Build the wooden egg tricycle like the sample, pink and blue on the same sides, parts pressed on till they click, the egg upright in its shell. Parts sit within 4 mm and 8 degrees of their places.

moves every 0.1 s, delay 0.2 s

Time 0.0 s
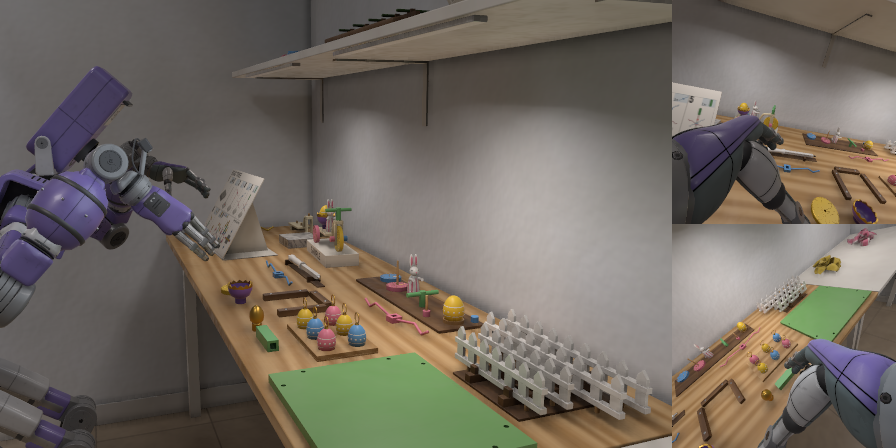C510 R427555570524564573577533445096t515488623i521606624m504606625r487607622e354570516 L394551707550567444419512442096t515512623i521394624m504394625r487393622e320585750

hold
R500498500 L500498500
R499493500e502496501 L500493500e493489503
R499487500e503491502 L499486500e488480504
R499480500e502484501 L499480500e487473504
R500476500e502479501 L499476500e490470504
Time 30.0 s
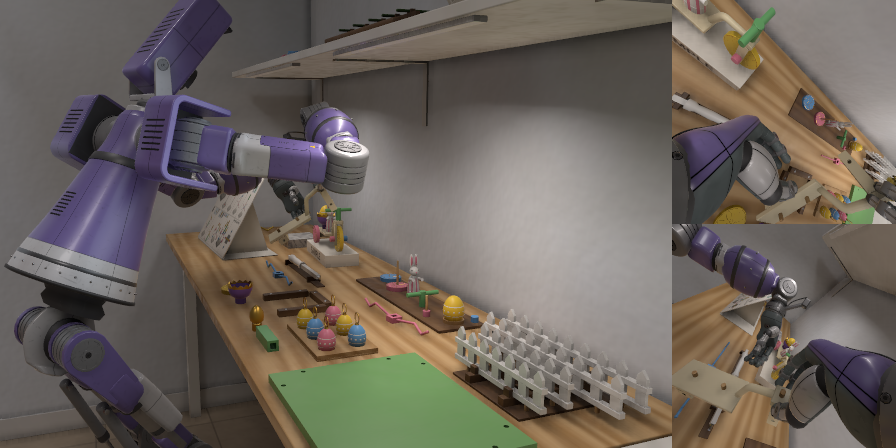C510 R489542681516597515484487598021t515529624i525564625m505565625r490543556e504522582 L474562706517519403451416475025t515473624i521433626m504433625r488432622e391546707

L500502490499500500500
L501505479498500500500
L503507468
L504507464498500500500
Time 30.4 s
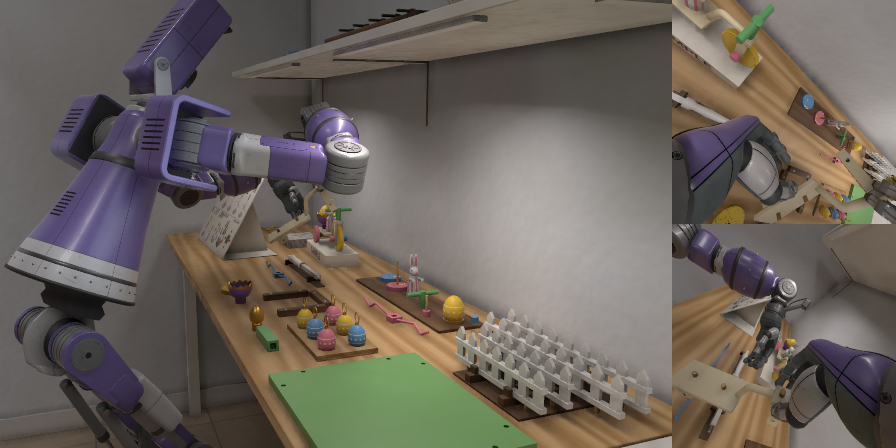C510 R489542681516597516484487598021t515529624i525564625m505565625r490543556e504522582 L474562704517518403451416476025t515473624i521433626m504433625r488432622e390547707

L504506467
Rt506533486i496480493m500483492 L503504477
L502502488
hold
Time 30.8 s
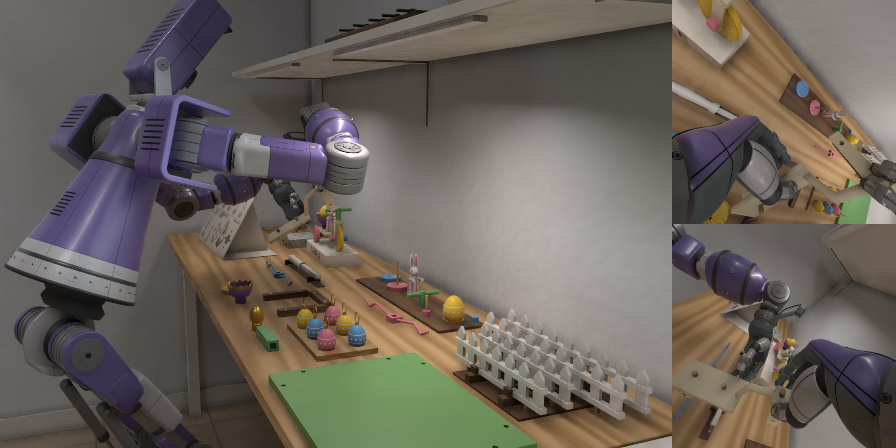C510 R489542681516597516484487598021t515529624i524564625m505565625r490543556e504522582 L475565691517516403451416477025t515473624i521433626m504433625r488432622e388555703

hold
hold
Lt500496500i500506500m500505500r500505500
Rt502534486m501485493
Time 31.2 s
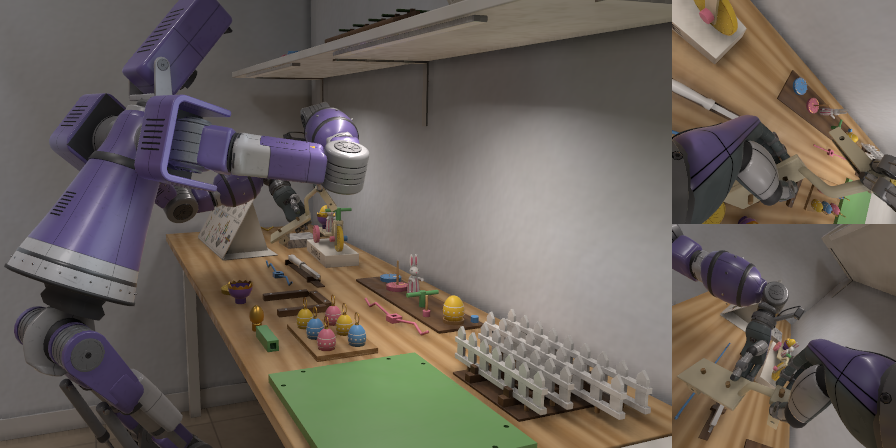C510 R489542681516597516484487598021t517528624i523565626m505563625r490543556e504522582 L476565689517516403451416478025t515473624i521433626m504433625r488432622e388556702

Lt500496500i500506500m500505500r500505500
Lt500496500i500506500m500505500r500505500
Li500506500m500505500r500505500
Lt500497501i500507500m500505500r500505500
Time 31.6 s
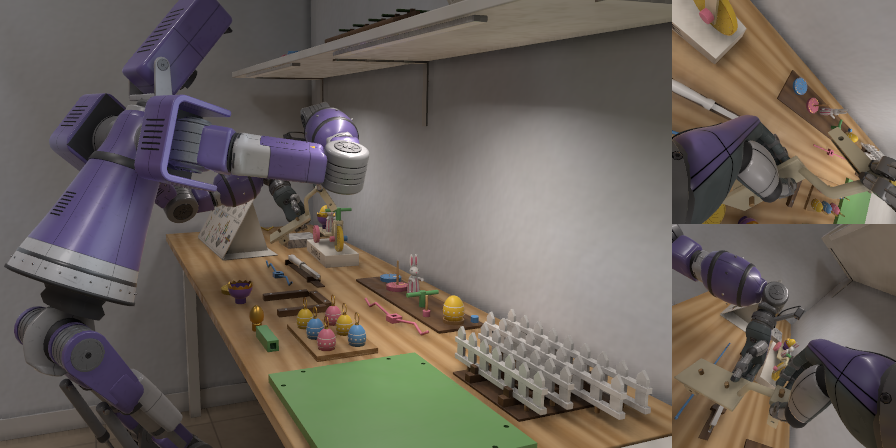C510 R489542681516597516484487598021t517528624i523565626m506563625r490543556e504522582 L476565689517516403451416478015t515469624i521439626m504438625r488437622e388556702

Lt500496501i500502500m500505500r500505500
Lt500495500i500500499m500505500r500505500
Lt500493500m500506500r500505500
Lt501493497i500507498m500502498r500507500
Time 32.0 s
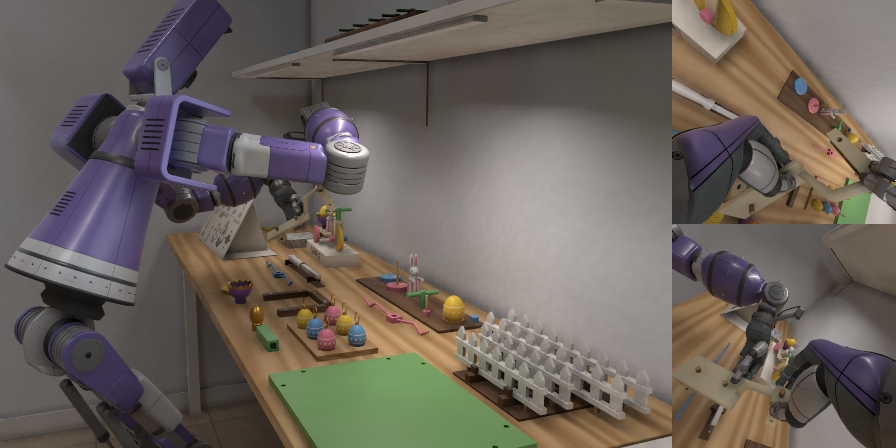C510 R489542681516597516484487598021t517528624i523564625m506564625r490543556e504522582 L476565689517516403451416478006t515465625i521444626m504444626r488444622e388556702

Lt502482493i499512497m500504497r500503498
Lt503472487i499517494m501507495r501506497
Lt504470486r501506497
Lt504470487i498516493m500507497r501504498
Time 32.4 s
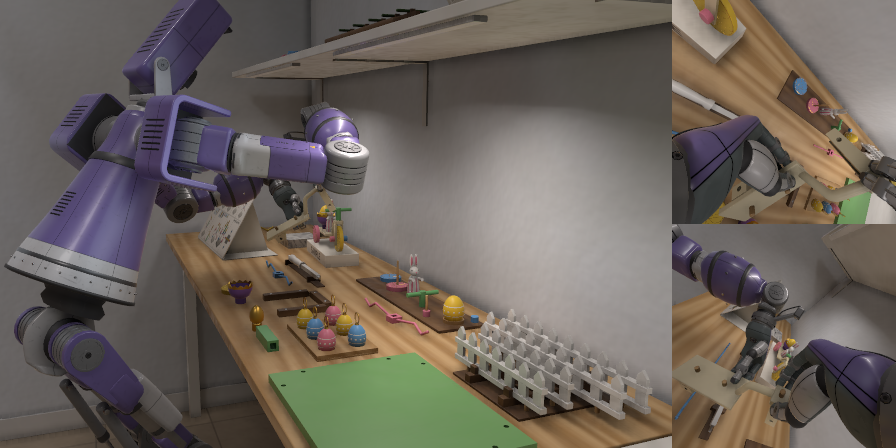C510 R489542681516597516484487598021t516528624i523564625m506564625r490543556e504522582 L476565689517516403451416478002t515464625i523447626m504446625r487447622e388556702

Rt502534486 Lm500507497r501505498
Li497517493
hold
Rt501518495i499490497m500492497
Rt501500500i500501500m500499500 Li491517492
Rt501499500m500501500
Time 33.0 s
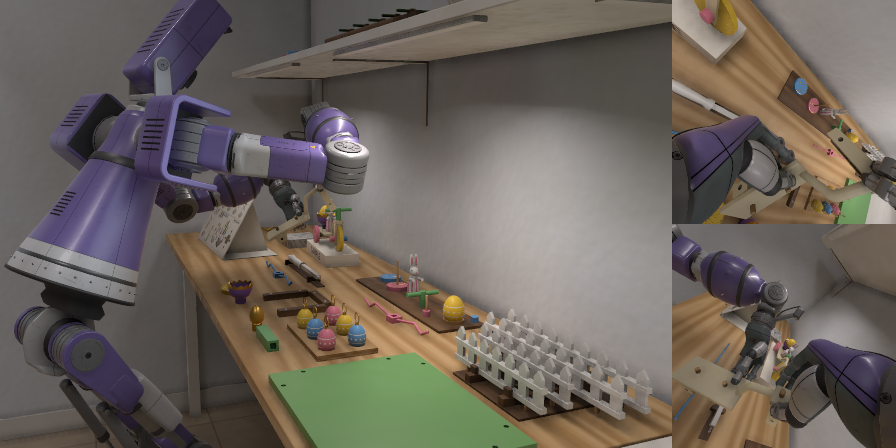C510 R489542681516597516484487598021t516528624i523564625m506564625r490543556e504522582 L476566689517516403451416478002t516464625i529447626m504446625r487447622e388556702

Rt500499500i500502500m500502500
Rt500499500i500502500m500502500 Li503516493
Rt500499500i500503500m500503500
Rt500493500i500508500m500508500r500499504 Li501519492
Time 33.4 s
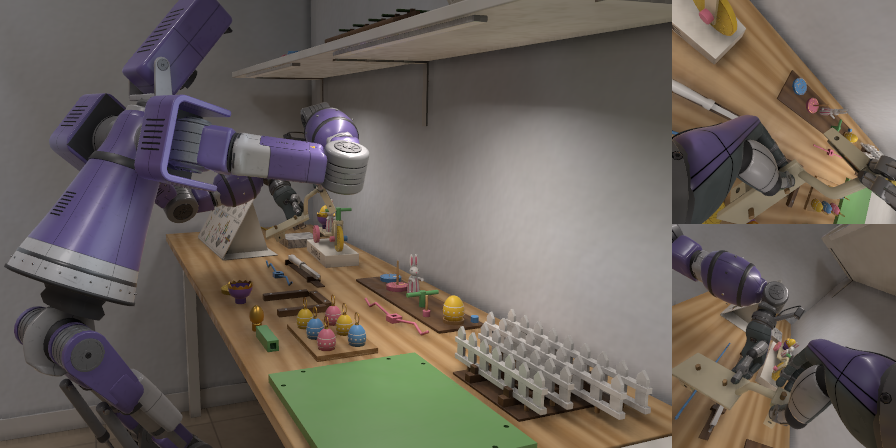C510 R489542681516597516484487598026t516525625i523567626m507566625r490543556e504522582 L476565689517516403451416478002t515463625i517446626m504447625r488448622e388556702

Rt499489500i500512500m500513500r500498506 Lt500472487i497519491m500506497
Rm500510500r500498507
Rr500499505
Ri501501500r500500504
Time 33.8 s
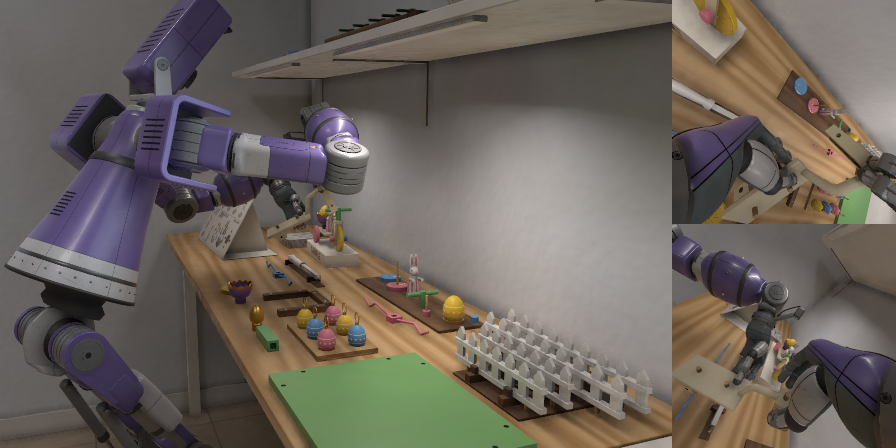C510 R489542681516597516484487598044t515517625i523577626m507576625r490541561e504522582 L476565689517516403451416478002t518463625i522446626m504447625r488448621e388556702

hold
hold
Lt500473487i501521490r500501500
hold
hold
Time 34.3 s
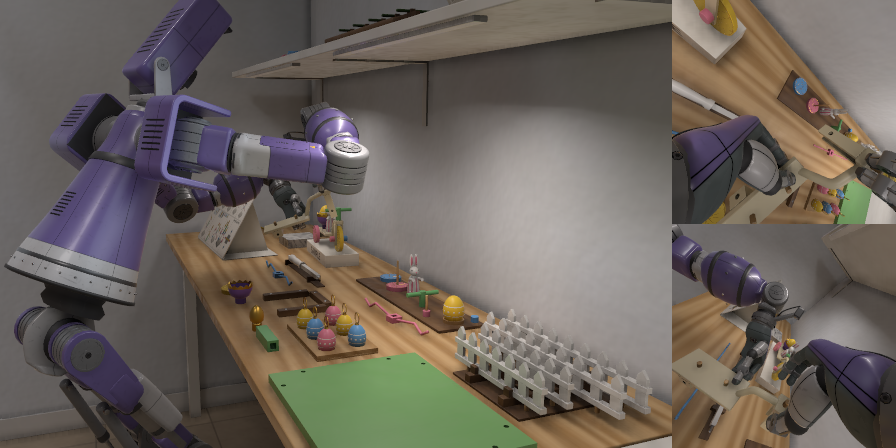C510 R489542681516597516484487598050t515514625i524579626m507579625r490541566e504522582 L476565689517516403451416478001t516462624i518445626m504447625r488450621e388556702

Lt502473488i499512495r501503498
hold
Lt501472487
Lt500473488i499514495r500502499
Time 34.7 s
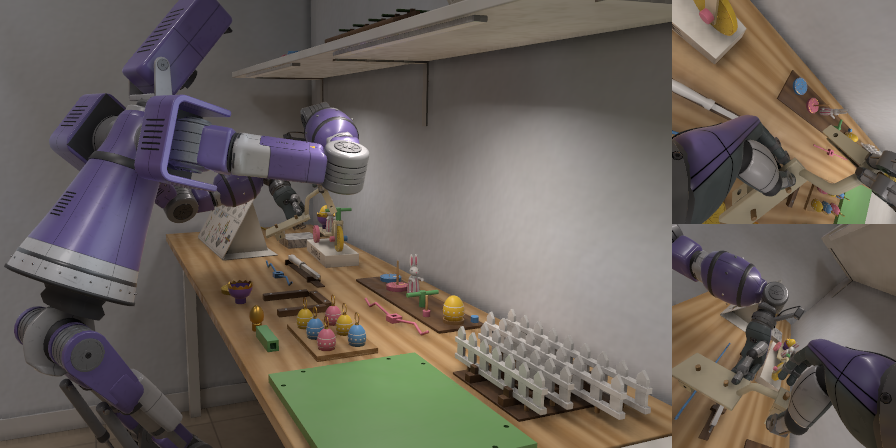C510 R489542681516597516484487598050t515514625i524579626m507579625r490541566e504522582 L476565689517516403451416478002t516463624i521445626m504447625r488448622e388556702

Lt499474488i499515494
Lt498474488i500513496
hold
hold
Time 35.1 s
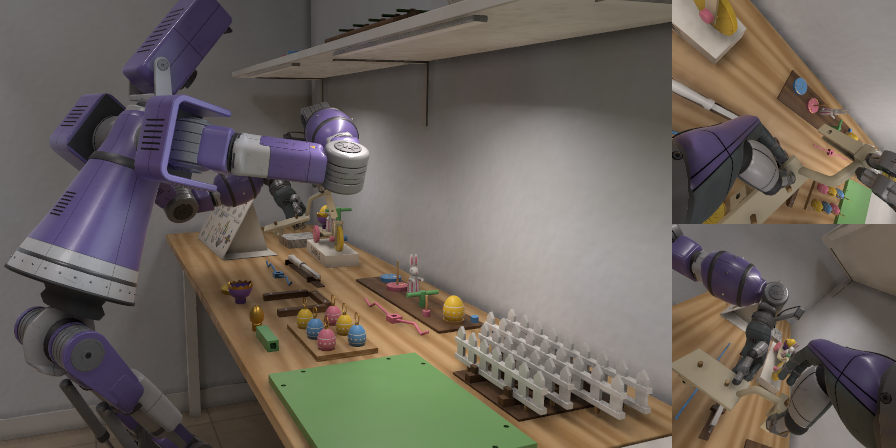C510 R489542681516597516484487598050t515514625i524579626m507579625r490541566e504522582 L476565689517516403451416478001t517461624i520443627m504446625r488449621e388556702

hold
R498490499t500506500i500495500m500495500
R498479496
R501474489500501500500t500506500i500494500m500495500
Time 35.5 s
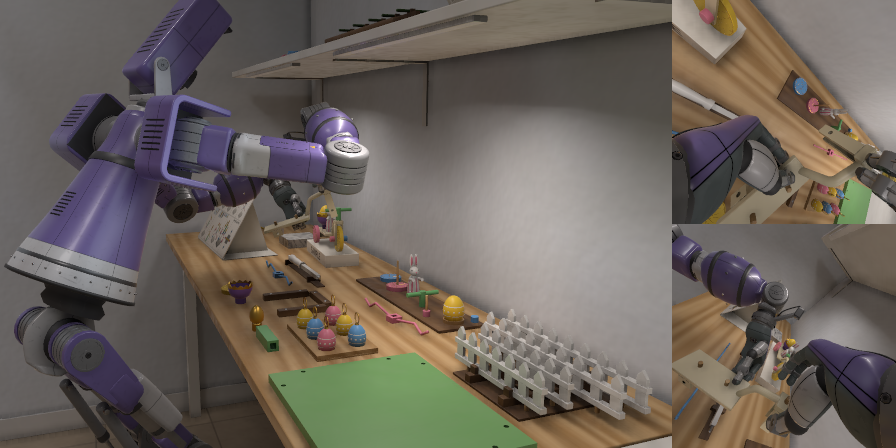C510 R489542681516597516484487598050t515514625i524579626m507579625r490541566e504522582 L476565689517516403451416478002t516461624i521442627m504446625r488448621e388556702

R507478481499503500500t500501500i500498500m500498500
R517497473498506500500t500509498i499495499m500496499r500500499
R526518468498508500500t500502500i500498500m500498500r500500501e498501460
R531530465498508501500t500508498i499494499m500496499r500499500
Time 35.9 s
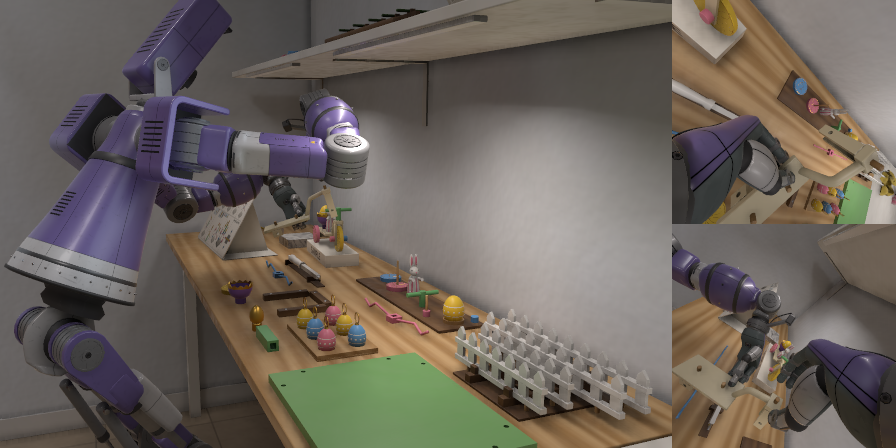C510 R489534677516597515486487598039t515520625i524573626m507574625r490541566e504518580 L476565689517516403451416478002t516461624i521442627m504446625r488448621e388556702

R533532464498509501500t501518496i499490498m499491498r500500498 L499500500500501499500
R533532464498509501500t500498500i500501500m500500501r500500501 L492501501503502498500
R532531465498509500500t500492502m500503501r500500501 L484501504506503497500
R532531465498508500500 L473501506510505496500
